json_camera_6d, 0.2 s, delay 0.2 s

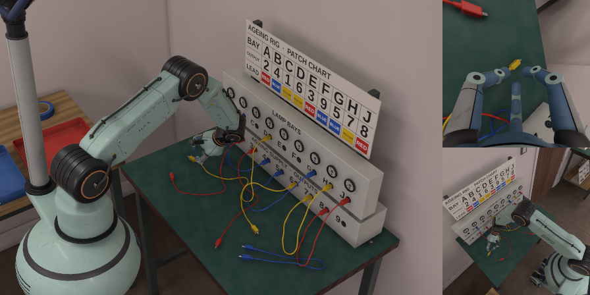R -78 20 2016, -48 33 81, 27 -82 50, 25, tips 0 -21 147, 18 10 147, -18 10 147. Base. Camera 2090, 0 -78 -63
{"arm": {"position": [-0.078, 0.020, 2.016], "rotation": [-0.832, -0.462, -0.307, 0.273, -0.823, 0.498], "gripper": 0.025, "thumb": [0.000, -0.021, 0.147], "index": [0.018, 0.010, 0.147], "middle": [-0.018, 0.010, 0.147]}, "base": [0.000, 0.000, 0.000]}

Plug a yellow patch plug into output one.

{"arm": {"position": [-0.098, 0.034, 2.047], "rotation": [-0.830, -0.478, -0.288, 0.300, -0.817, 0.492], "gripper": 0.025, "thumb": [0.000, -0.020, 0.147], "index": [0.017, 0.010, 0.146], "middle": [-0.017, 0.010, 0.147]}, "base": [0.000, 0.000, 0.000]}
